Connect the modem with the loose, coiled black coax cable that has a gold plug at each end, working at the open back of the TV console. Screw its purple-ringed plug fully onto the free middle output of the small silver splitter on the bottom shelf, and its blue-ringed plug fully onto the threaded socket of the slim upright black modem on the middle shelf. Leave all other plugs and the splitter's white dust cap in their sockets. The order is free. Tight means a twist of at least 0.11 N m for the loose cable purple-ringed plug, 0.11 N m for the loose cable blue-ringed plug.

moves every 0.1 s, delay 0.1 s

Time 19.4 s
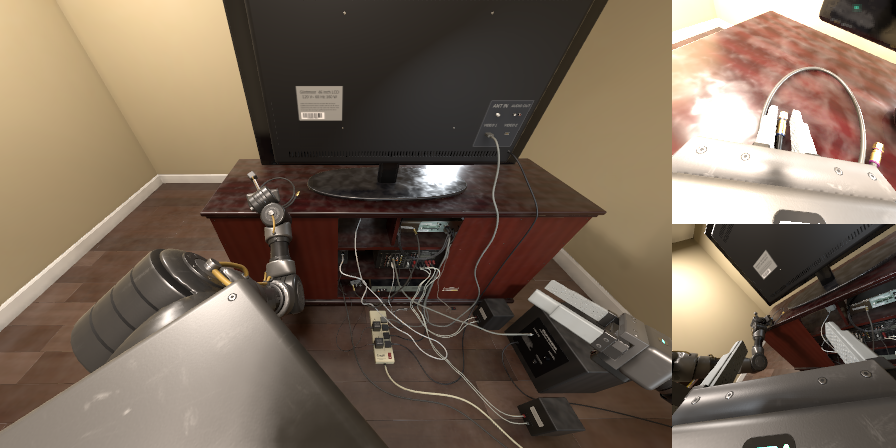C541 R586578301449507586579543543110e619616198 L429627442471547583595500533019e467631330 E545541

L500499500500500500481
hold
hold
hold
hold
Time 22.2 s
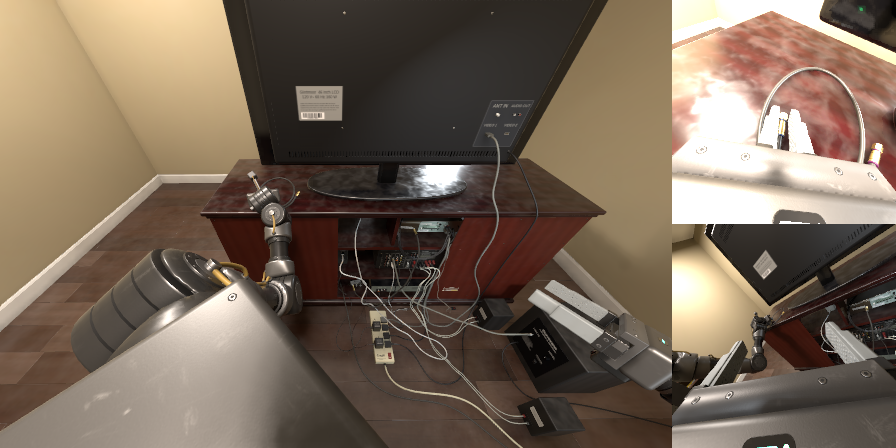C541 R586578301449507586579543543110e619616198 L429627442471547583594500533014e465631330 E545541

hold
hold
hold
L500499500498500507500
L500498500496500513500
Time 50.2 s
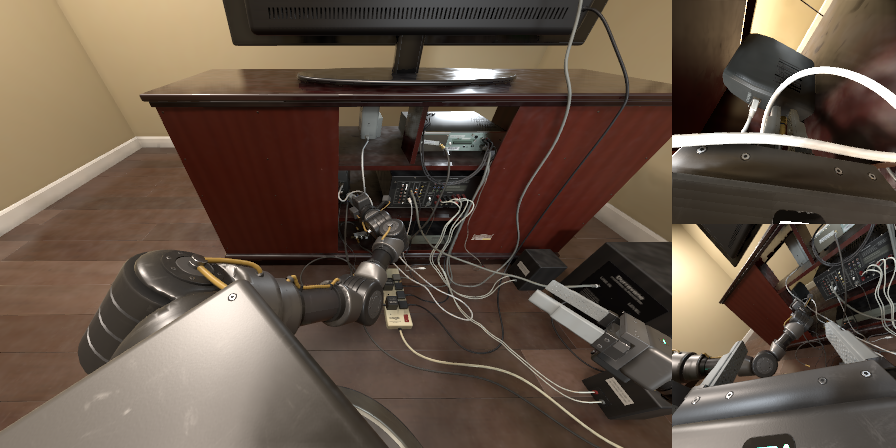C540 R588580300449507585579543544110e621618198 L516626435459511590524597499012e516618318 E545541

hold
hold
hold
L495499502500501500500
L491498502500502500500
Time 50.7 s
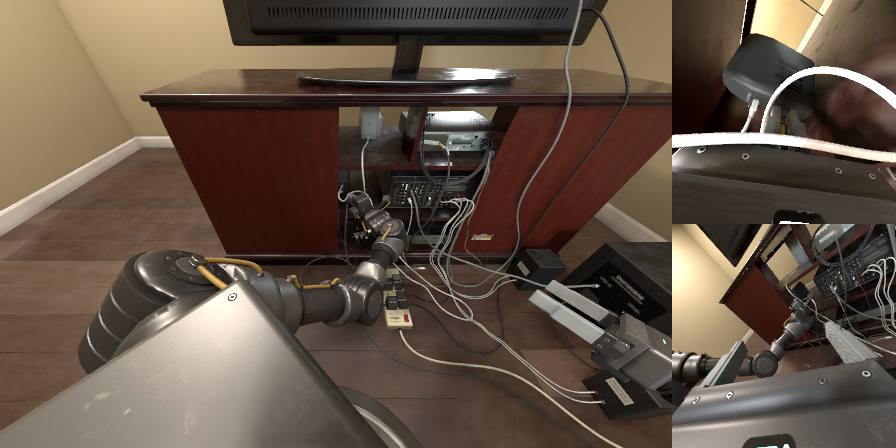C540 R588580300449507585579543544110e621618198 L516626435458511590524597499012e515618318 E545541

L486498503500504500500
L485497504501504500500
L487498506501503500500
L491498508
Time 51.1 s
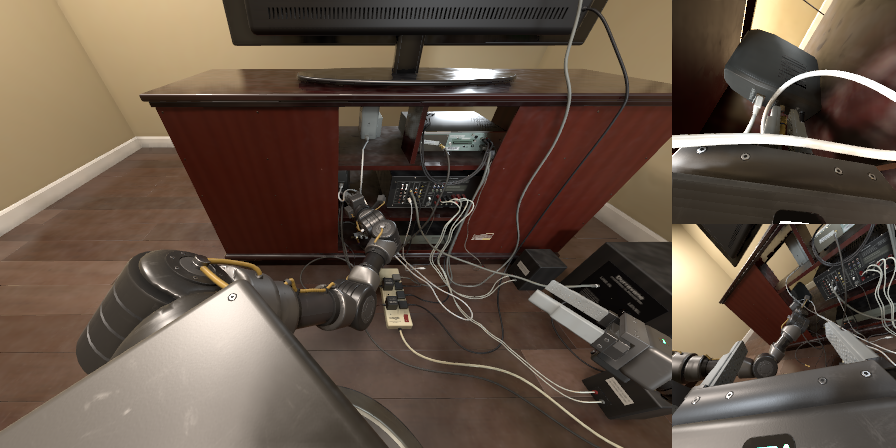C540 R588580300448507585579543544110e621618198 L512626436462511592524597498011e511622317 E545541

L494499508500501500500
L496499507
L498499505
hold
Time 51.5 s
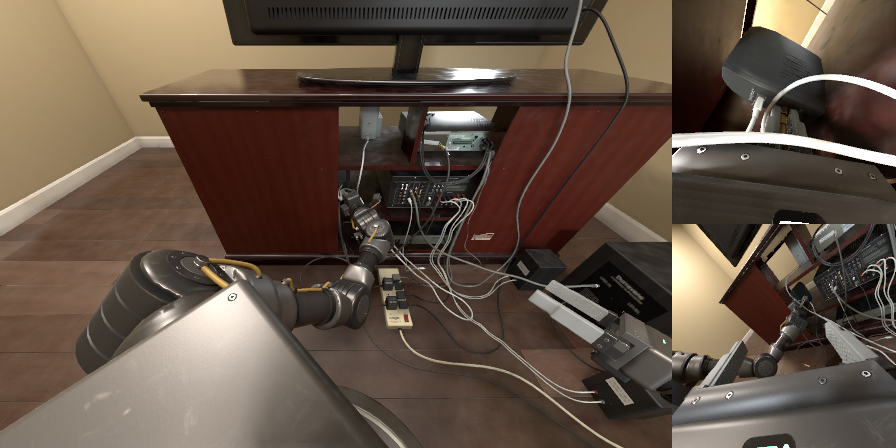C540 R588580300448507585579543544110e621618198 L509625439464511593524597498012e509623319 E545541

hold
hold
hold
hold
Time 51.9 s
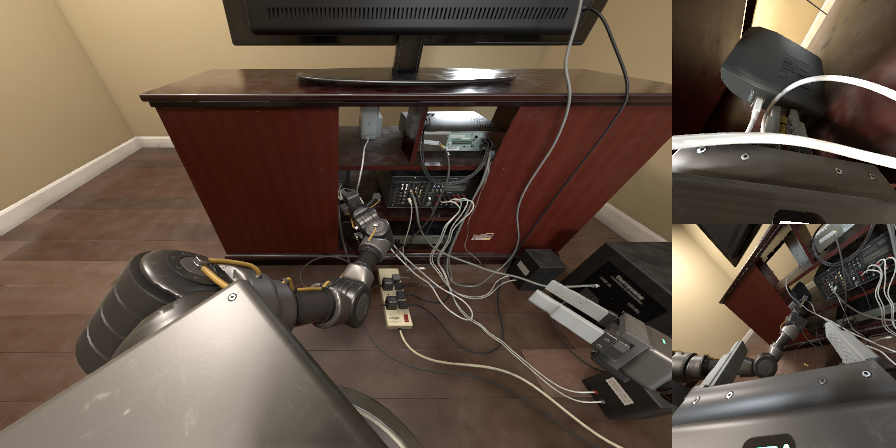C540 R588580300448507585579543544110e621618198 L509625439464511593524597498011e509623319 E545541

hold
hold
hold
hold
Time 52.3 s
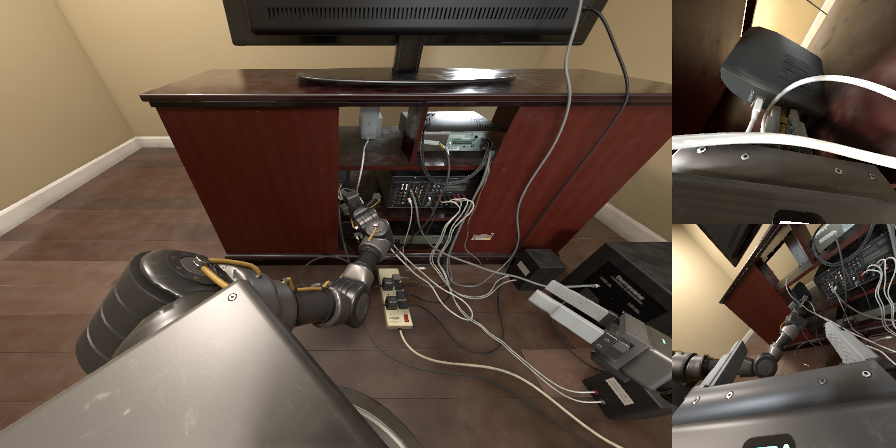C540 R588580300448507585579543544110e621618198 L509625439464511593524597498011e509623319 E545541

hold
hold
L498499502500500496500
L498499503500500493500
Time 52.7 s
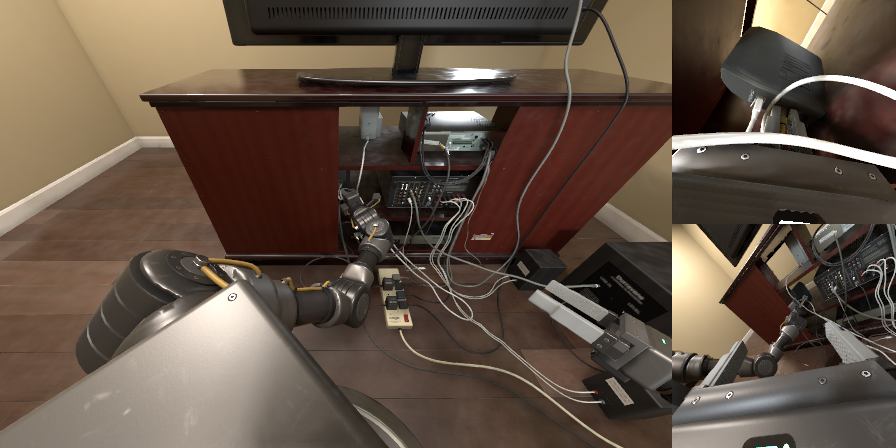C540 R588580300448507585579543544110e621618198 L509625439464511593524597498011e509623319 E545541

L498499504500500493500
L499499504
L500499504
L501499504
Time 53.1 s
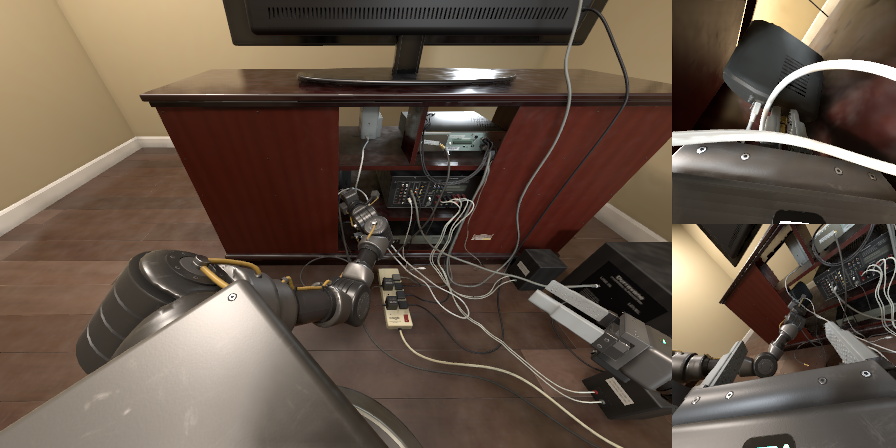C540 R588580300448507585579543544110e621618198 L509625441465514592531595498011e509622320 E545541

L500499504
L500500504
L500500504
L500500504500500501500
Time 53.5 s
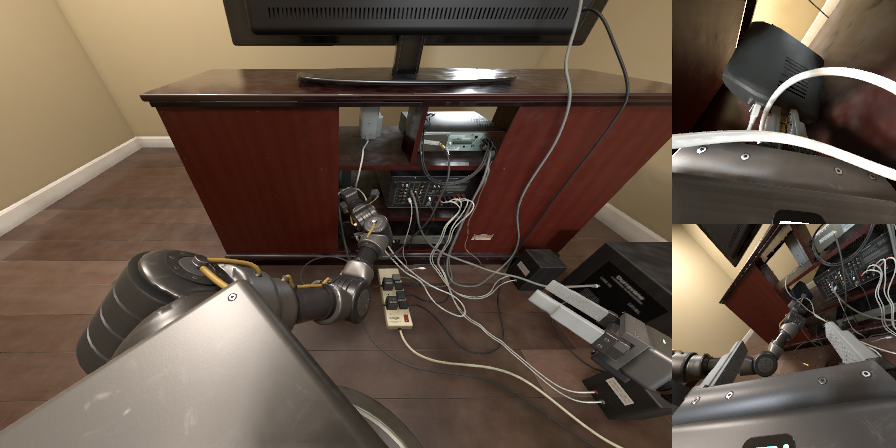C540 R588580300449507585579543544110e621618198 L509625442465514593531595498011e509622321 E545541

L500500503500500508500
L500500501501500515500
L500501500502500520500
L500501500502500521500
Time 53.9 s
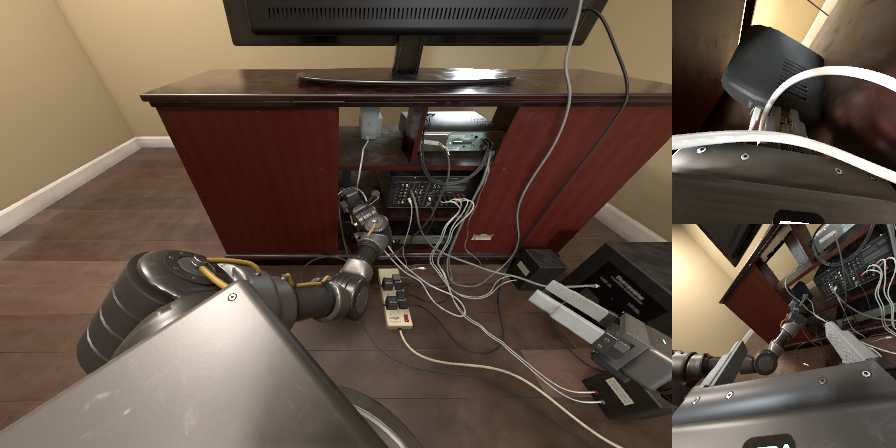C540 R588580300449507585579543544110e621618198 L509625443464510593522598498011e508621323 E545541

L500501500502500521500
L500500500503500520500
L500501500502500515500
L499501499502499510500
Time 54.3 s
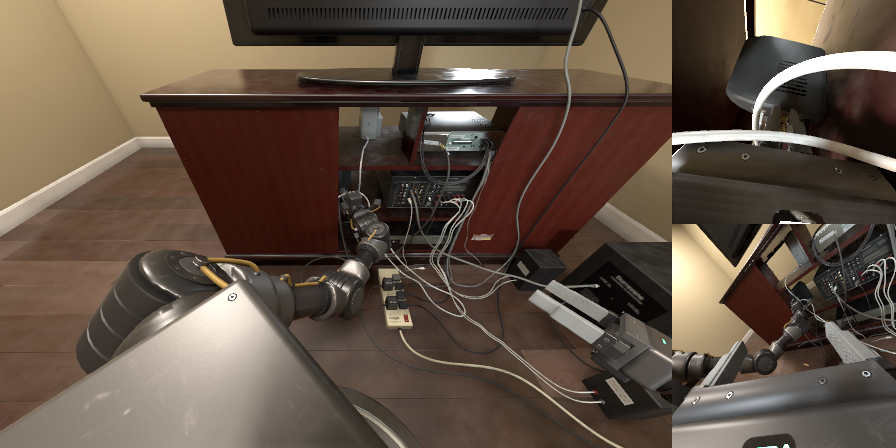C540 R588580300449507585579543544110e621618198 L509625443463498593495600500011e505622324 E545541

L499501497501499505500
L499501494501499504500
L499502492501500505500
L499502491501500507500
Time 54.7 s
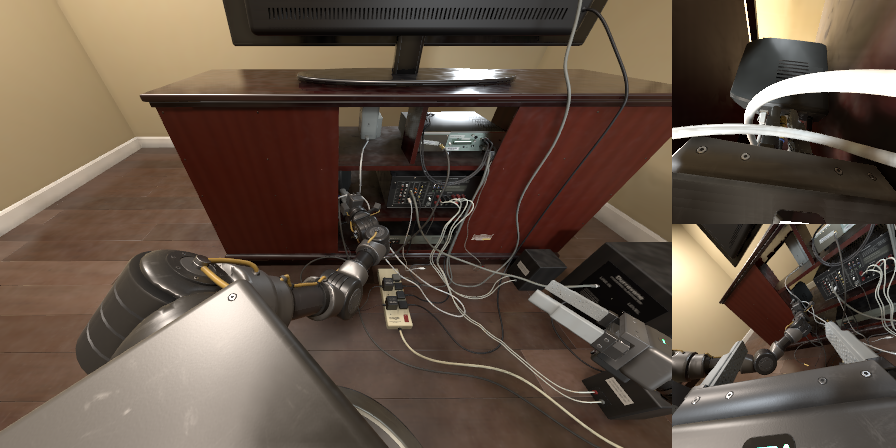C540 R588580300449507585579543544110e621618198 L509625442463493592486599502011e504623324 E545541

hold
L499504497500501504500
hold
hold
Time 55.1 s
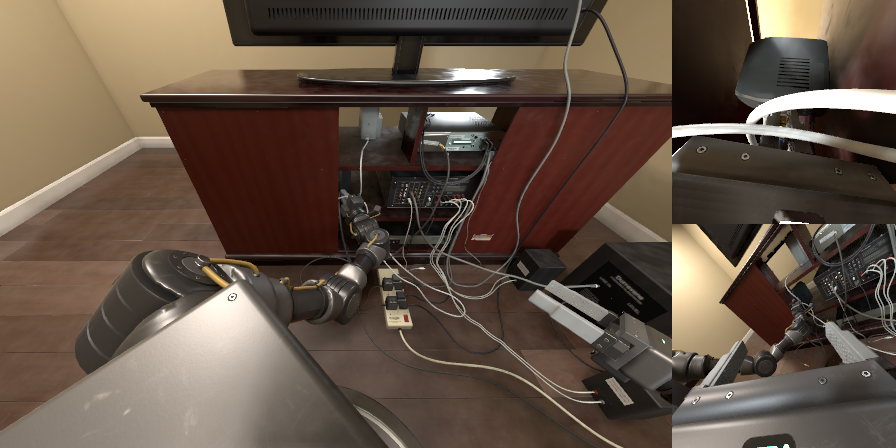C540 R588580301448507585579543544110e621618198 L509624440463491592481598502011e503625323 E545541

hold
hold
L500502499500500499500
L501500499500500497500
L504497499500500494500
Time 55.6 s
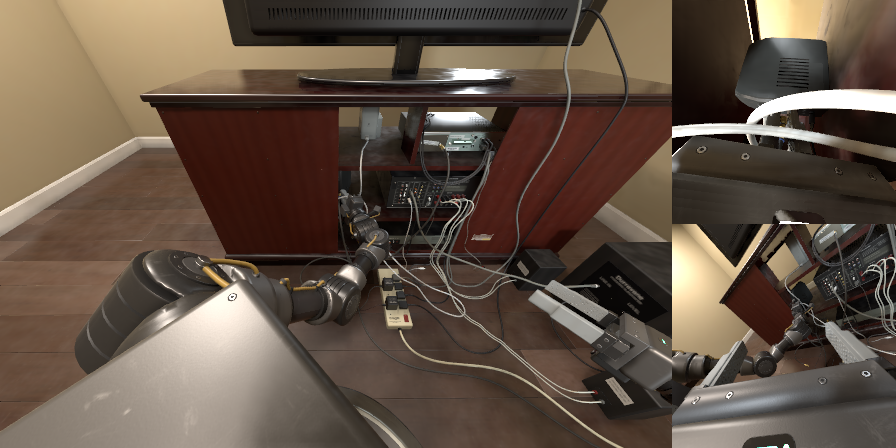C540 R588580301448507585579543544110e621618198 L509625440463491593481598502011e503625323 E545541

L507493500500499492500
L511492501500499493500
L515493501500499495500
L517495501500499496500
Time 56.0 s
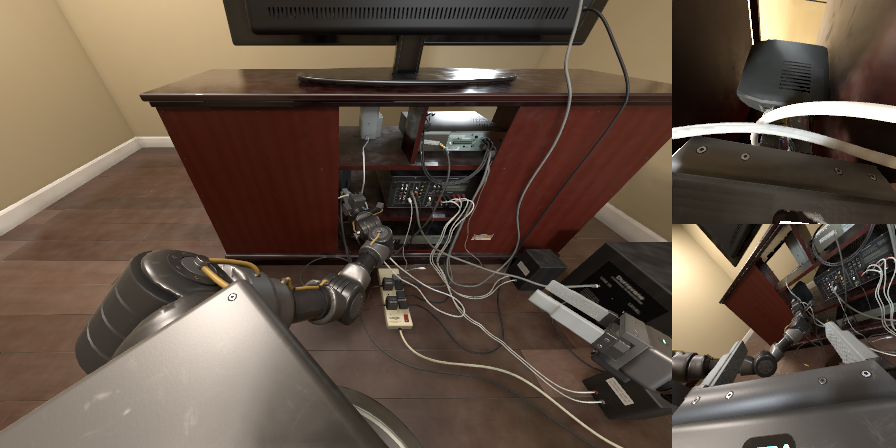C540 R588580300448507585579543544110e621618198 L511623439462494592488599501011e506623322 E545541

R499500500 L518495501500499496500
L518495501500499496500
L518495501500499496500
L518495501499499497500
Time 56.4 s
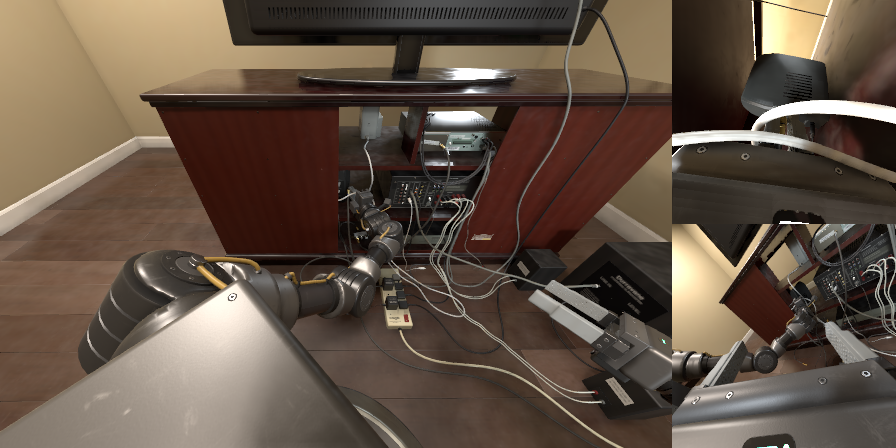C540 R588580300449507585579543544110e621618198 L518621440461497592495600501011e512617324 E545541

L517495501499499497500
L515496500
L511497500500500498500
hold
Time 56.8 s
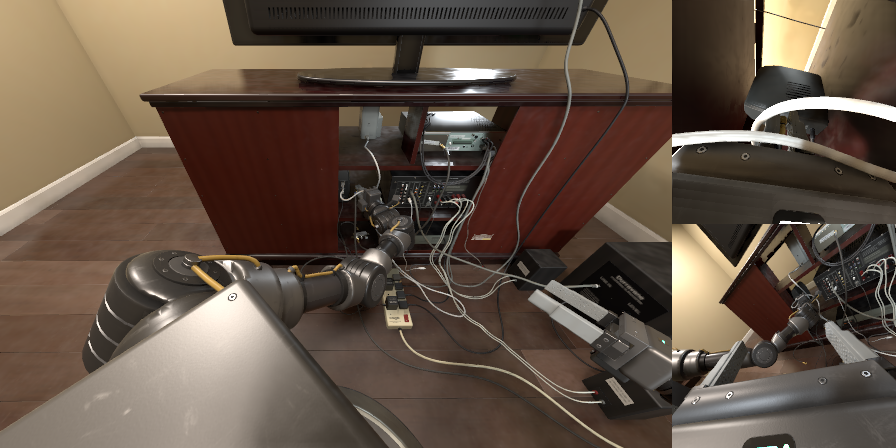C540 R588580300449507585579543544110e621618198 L525620440460499592498600500011e518611326 E545541

hold
L500500500
hold
hold
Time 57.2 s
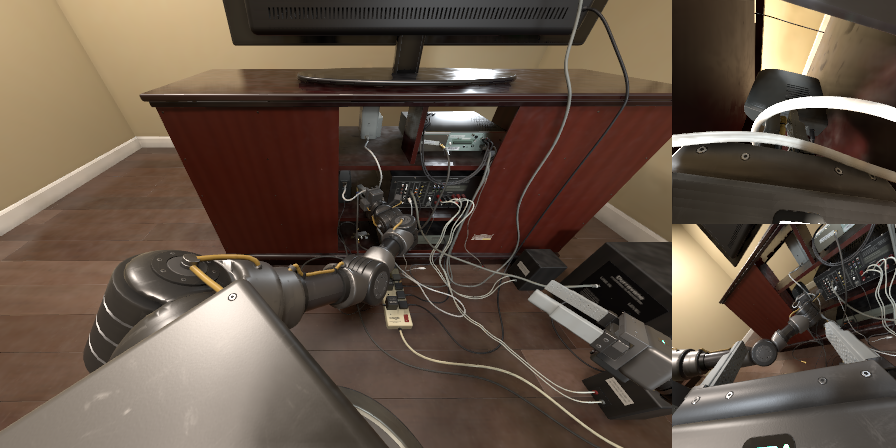C540 R588580300449507585579543544110e621618198 L526619440460500592499600500011e519609326 E545541

hold
hold
hold
hold
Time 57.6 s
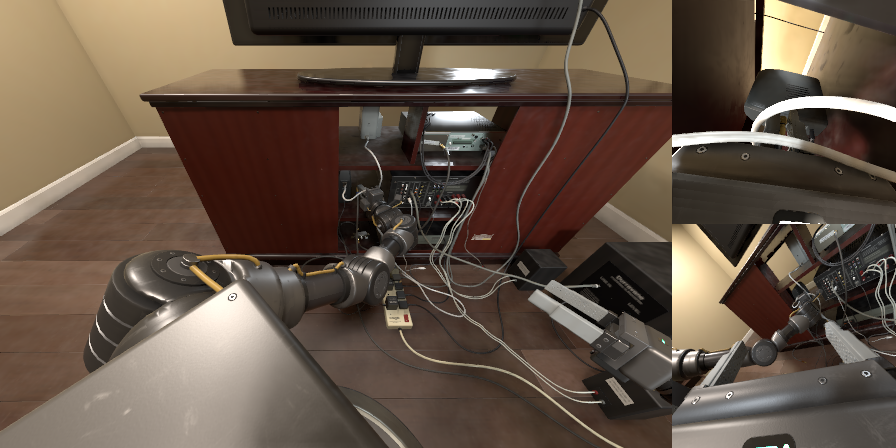C540 R588580300448507585579543544110e621618198 L526619440460500592499600500011e519609326 E545541

hold
hold
hold
L504499500
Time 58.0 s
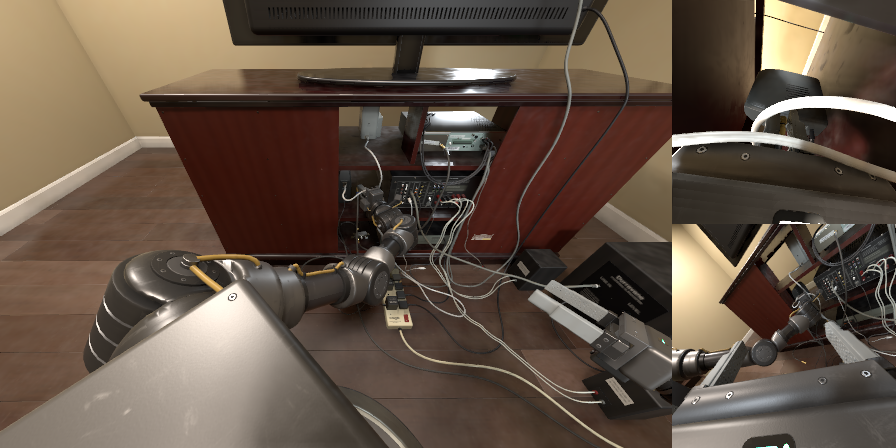C540 R588580300448507585579543544110e621618198 L526619440460500592499600500011e519609326 E545541

L509499500
L514499499500499499500
L516498499
L518499498
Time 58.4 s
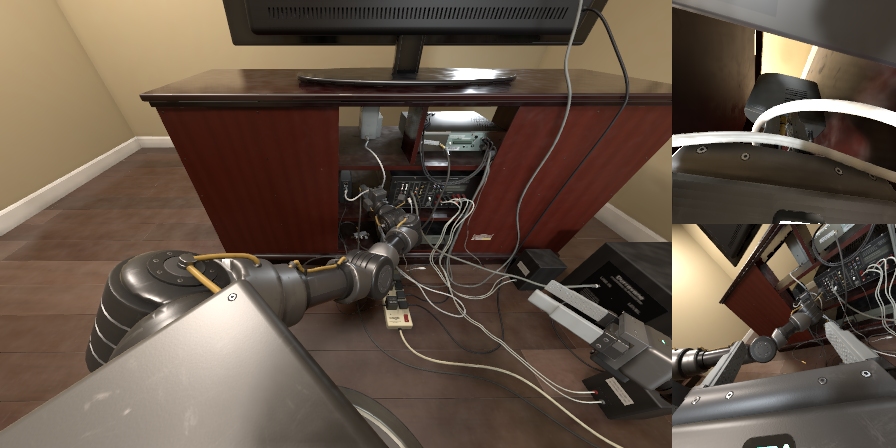C540 R588580300449507585579543544110e621618198 L530619440459500591500600500011e521606327 E545541

L518499498500500500500
L518499498
L517499499
L516499499
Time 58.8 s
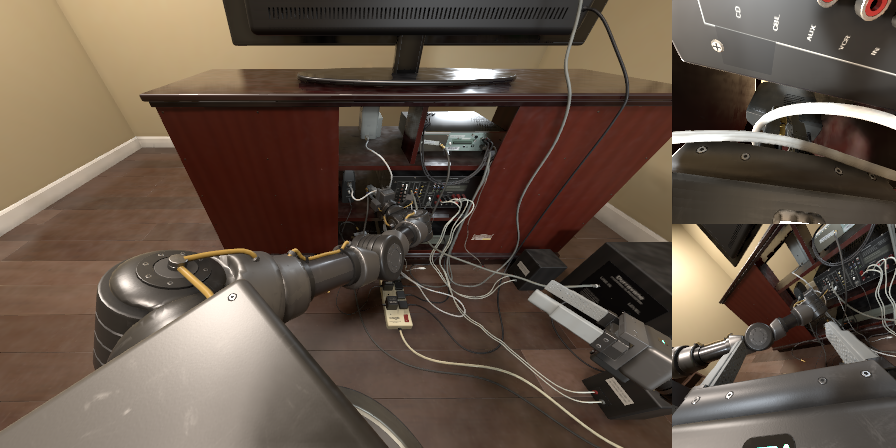C540 R588580300449507585579543544110e621618198 L536619439459499591500600500011e526596331 E545541

L512499499
L507499499
hold
hold
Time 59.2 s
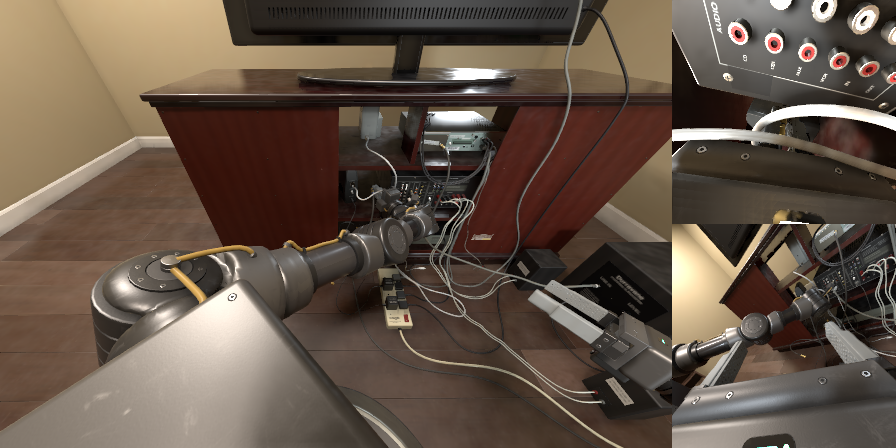C540 R588580300449507585579543544110e621618198 L541619439459500591500600500011e527589334 E545541

hold
hold
hold
hold
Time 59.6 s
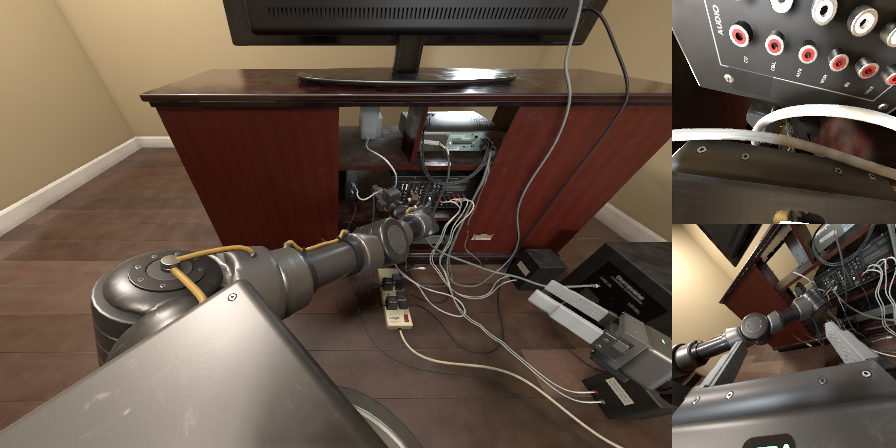C540 R588580300449507585579543544110e621618198 L541619439459500591500600500011e527589334 E545541

hold
hold
hold
hold
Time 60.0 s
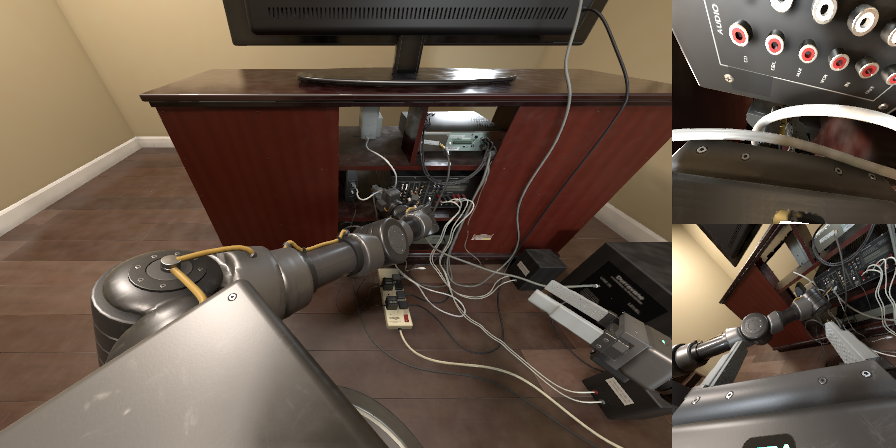C540 R588580300449507585579543544110e621618198 L541619439459500591500600500011e527589334 E545541

hold
hold
hold
hold
